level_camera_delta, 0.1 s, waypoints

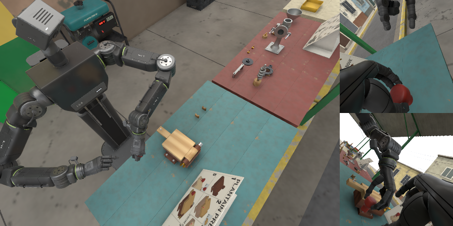R -334 749 232, 63 74 23, 70 -67 25, 37, tips 13 5 105, 13 73 106, 5 37 62, -8 34 56, -18 33 50. L -230 806 290, 0 100 0, 21 0 98, 28, tips 12 -20 104, 20 -60 105, 5 -60 105, -8 -36 47, -19 -35 43. Base. Camera 923, -8 84 54, 100 9 0

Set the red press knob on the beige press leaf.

R500500501501500501499t500501500i500500500m499500500r500500500l501500500 L517496525500452501486t501482496i499510498m500509497r500500500l500500500 B500500500
